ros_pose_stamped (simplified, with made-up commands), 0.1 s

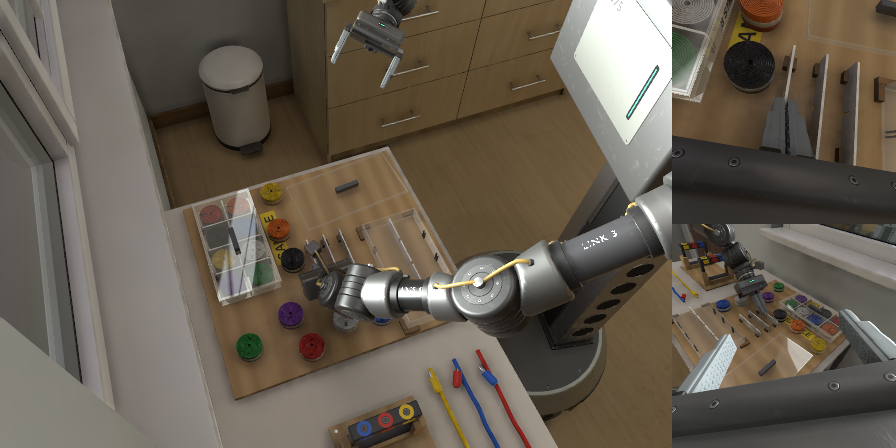R 468 -329 1012, 54 79 -27, 83 -47 30, 110. L 618 9 765, 14 -70 -70, -98 -20 0, 2. Base. Camera 676 609 1852, -9 -54 -83, -99 16 0
right_pose: {position: {x: 0.4685, y: -0.3292, z: 1.0119}, orientation: {x: -0.639, y: -0.478, z: -0.571, w: 0.193}}
right_gripper: {position: 0.1100}
left_pose: {position: {x: 0.6179, y: 0.0093, z: 0.7645}, orientation: {x: 0.715, y: -0.584, z: 0.298, w: 0.243}}
left_gripper: {position: 0.0015}
base: {forward: 0.0000, left: 0.0000, turn_left: 0.000}

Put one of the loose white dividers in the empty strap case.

right_pose: {position: {x: 0.4684, y: -0.3289, z: 1.0120}, orientation: {x: -0.638, y: -0.478, z: -0.571, w: 0.193}}
left_pose: {position: {x: 0.6145, y: 0.0087, z: 0.7845}, orientation: {x: 0.725, y: -0.571, z: 0.302, w: 0.238}}
left_gripper: {position: 0.0004}
base: {forward: 0.0001, left: 0.0000, turn_left: 0.000}
